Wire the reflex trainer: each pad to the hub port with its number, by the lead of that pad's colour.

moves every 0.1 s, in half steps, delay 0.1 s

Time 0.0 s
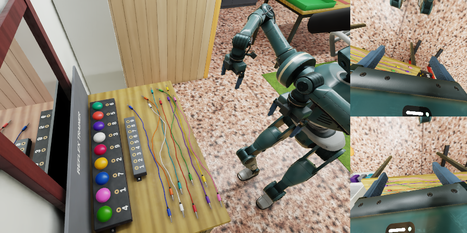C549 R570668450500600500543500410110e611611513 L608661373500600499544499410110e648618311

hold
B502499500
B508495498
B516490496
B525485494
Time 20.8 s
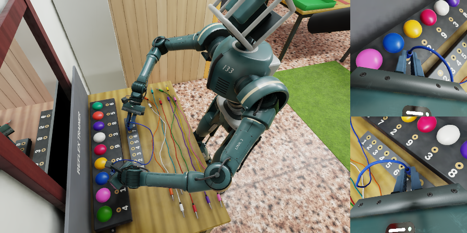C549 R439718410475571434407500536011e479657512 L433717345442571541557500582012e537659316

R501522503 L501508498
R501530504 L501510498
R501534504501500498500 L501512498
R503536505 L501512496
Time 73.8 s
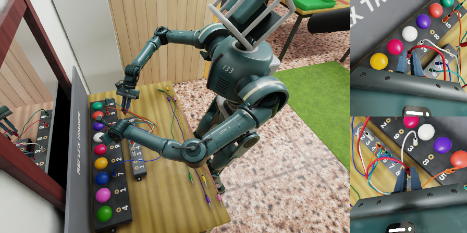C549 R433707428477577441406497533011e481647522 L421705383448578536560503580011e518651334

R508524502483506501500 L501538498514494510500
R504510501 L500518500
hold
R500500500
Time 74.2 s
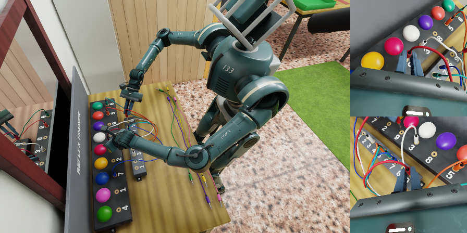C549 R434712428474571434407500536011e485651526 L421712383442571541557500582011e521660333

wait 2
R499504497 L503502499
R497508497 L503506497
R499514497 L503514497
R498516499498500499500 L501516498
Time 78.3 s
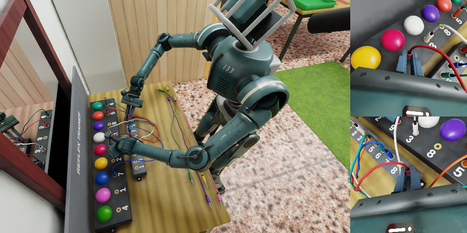C549 R434723428474571434407500536011e485657523 L421722382441569541558500582011e522665336

hold
L500496500
hold
hold
R501498498500500500510 L500496500500500500510
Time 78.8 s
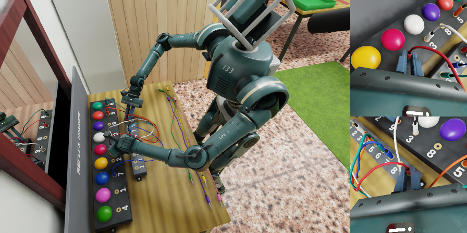C549 R434723428475571434407500536011e485656523 L421722382442571540558500582011e522665336

hold
hold
L503504499
R501500504 L504500499
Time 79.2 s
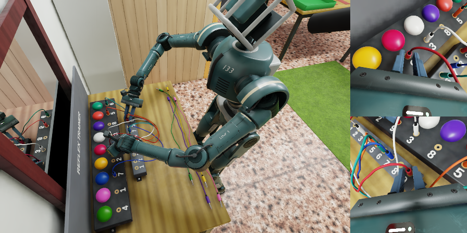C549 R434722427475571434407500536021e485656523 L421721382442571540557500582021e522664336

R502492507 L508490496
R505478516502498501500 L516474490498502499500e507478471
R511464524508496502500e505468525 L529460482493504496500
R516452536518492503500 L541446475486506490500
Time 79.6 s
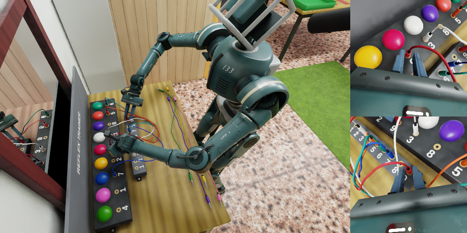C549 R435719430475571435406499535021e486653526 L424718381443571540558501581021e523660330

R522444544527486506500 L554440475479508485500
R526446552532482506500 L565442472474510482500
R527448556534482506500 L572448472473512479500
R530452558536482505509 L576454471471514478504
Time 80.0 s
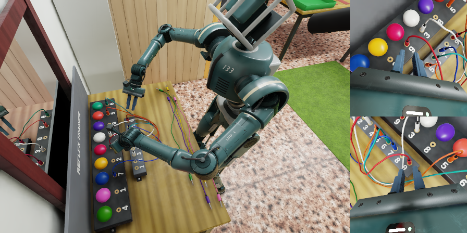C549 R439708439478582447404490525021e488644532 L436706375453582531563507577021e527649321

R534458561536482507500 L582462471471514478500
R537464564536482507500 L584468472471512478500
R538470566536482507500 L586474472471512478500
R538476566536482505500 L589478471471512478500
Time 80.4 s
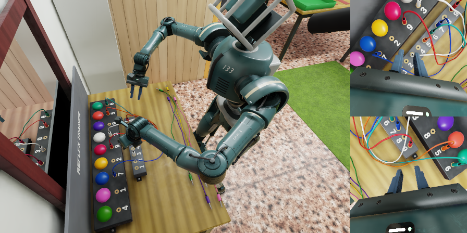C549 R447699452479592466402481508030e492637537 L452698369468593517571512570025e531639315

R539482569536482505500 L590486471471512478500
R541488569536482505500 L592490472471512478500
R543492570536482507500 L592496472471512478500
R543498570536482507500 L590500471471512478500
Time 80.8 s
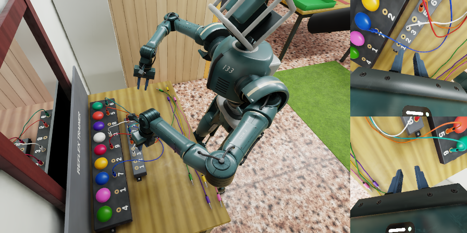C549 R454696464479597485403478492030e495635541 L469695364481598501577514562025e534635312

R543504570536482507500 L590504473471514478500
R542512567536482505500 L590508471471514478500
R540518567534482504500 L590516471471512478500
R536526566534482504500 L590522473471512478500
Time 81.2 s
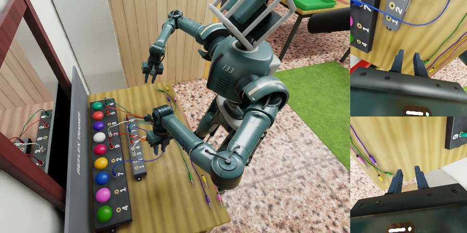C549 R463696479475597507406477474030e501634546 L488695358494598482585515551025e537632310

R530534564536482507500 L587526475471512478500e500500500
R526542558536482507500 L585534476471512478500e494506505
R526552552534484506500e499512497 L580542477470510480500e487516509
R528560546534484506500 L574554479470512480500e475518520
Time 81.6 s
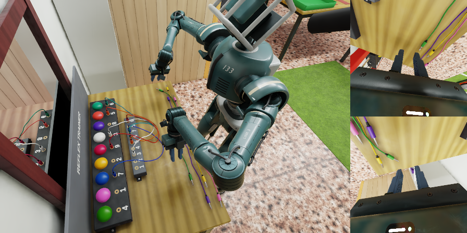C549 R471704494468590529412483455030e504636548 L508702352507591460591511540025e537634310

R532562539534482506500 L565564480471512478500e461516530
R530562530534482506500 L551570484473512479500e457530537
R521560519534484506500 L535570490472510481500
R510550509530486505500 L518558495476510484500
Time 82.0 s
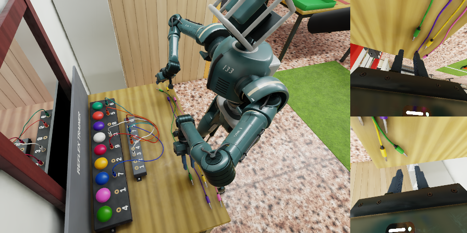C549 R477717501459579546420493441030e498643543 L521715348515579441595505530025e529640317

R503536503522490505500 L507542498483508486500
R502518501514494502500 L502522501490504493500
R502508501 L502508501
hold
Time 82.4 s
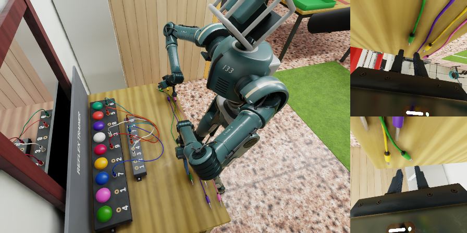C549 R478723502454571554424500435030e494648537 L522723348518571431597500526025e524645323

L500500500
hold
R500510500 L498512499
R500528500 L498530499501498498500
